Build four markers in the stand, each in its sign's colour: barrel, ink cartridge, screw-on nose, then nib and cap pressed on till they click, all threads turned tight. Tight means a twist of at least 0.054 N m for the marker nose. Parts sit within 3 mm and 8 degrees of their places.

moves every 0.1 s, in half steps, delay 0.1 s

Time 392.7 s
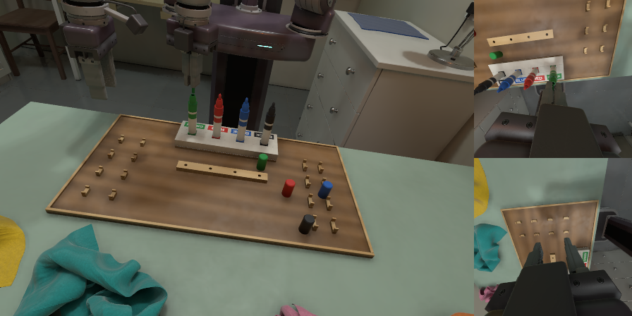C541 R439571369499600499497501600045e452469422 L481573388500600500407500536006e520470427

hold
L504502502
hold
hold
hold
L501512502
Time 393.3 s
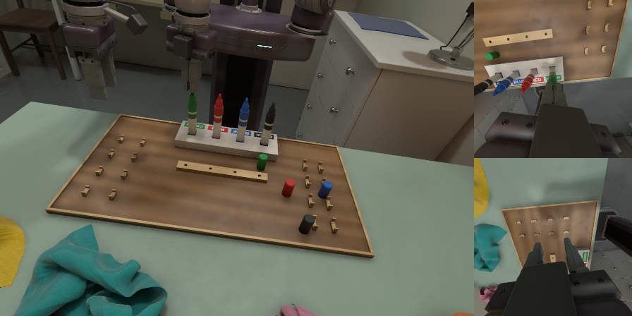C541 R439571369499600499497501600045e452469422 L481575388500600500407500536006e519472426

L502526503
L503528500
L503522500
L504518502
hold
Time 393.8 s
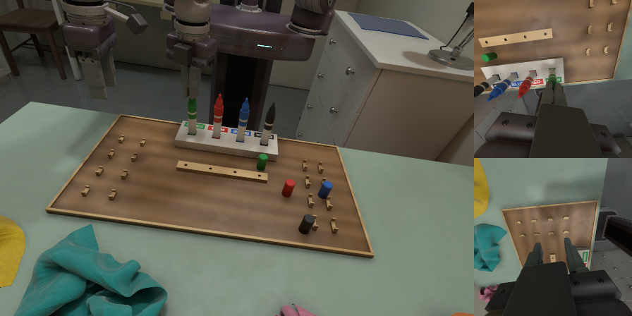C541 R439571370499600499497501600045e452469422 L481579388500600500407500536006e518474424

L504506502
L502498503
L502488503
L502482503
L501484502
